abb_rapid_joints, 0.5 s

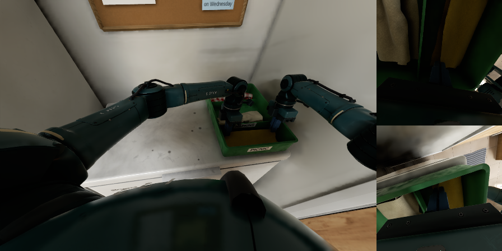R joints 77 17 -83 39 80 -96 -91, 584 -227 50, -21 -10 -97, -89 -39 23, 2. L joints 74 1 -84 54 -93 88 -14, 501 -31 47, -21 -10 -97, -89 -40 24, 2. Torso joints 435. Base. Camera 103 24 509, 62 20 -75, 31 -95 0
T_ROB_R: MoveAbsJ [77.3,17.1,-83.4,39.3,79.5,-95.7,-91.1], vmax, fine, tool0;
T_ROB_R: g_MoveTo 2.3;
T_ROB_L: MoveAbsJ [74.4,1.2,-84.0,54.1,-92.5,88.4,-13.7], vmax, fine, tool0;
T_ROB_L: g_MoveTo 2.3;
Set_torso [434.7];
Set_base [0.0,0.0,0.0];

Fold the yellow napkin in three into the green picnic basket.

T_ROB_R: MoveAbsJ [76.2,13.9,-83.3,33.4,78.7,-93.1,-93.8], vmax, fine, tool0;
T_ROB_R: g_MoveTo 5.1;
T_ROB_L: MoveAbsJ [73.5,0.2,-84.8,50.7,-93.6,86.6,-16.2], vmax, fine, tool0;
T_ROB_L: g_MoveTo 5.3;
Set_base [0.1,-0.1,0.0];
